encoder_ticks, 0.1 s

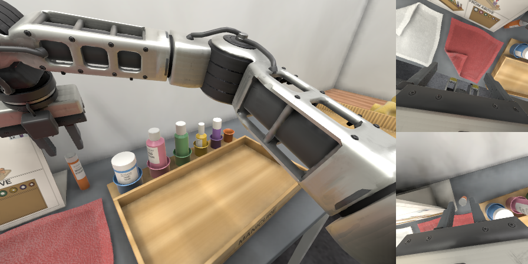R joints 106 6 -85 79 -95 94 -106, 497 35 123, 34 -1 -94, -2 -100 0, 35. L joints 130 45 -91 112 -53 104 -100, 327 164 200, 0 0 -100, 16 -99 0, 110. Torso joints 228. Base. Head -31 31. Camera 118 -46 325, 74 -44 -51, -51 -86 0
3259,2114,1078,2949,972,3118,847,35,3532,2563,1010,3317,1447,3232,910,110,228,0,0,2048,1700,2399

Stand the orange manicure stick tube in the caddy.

3252,2114,1074,2950,967,3112,848,35,3532,2563,1009,3317,1447,3232,910,110,228,0,0,2048,1700,2399
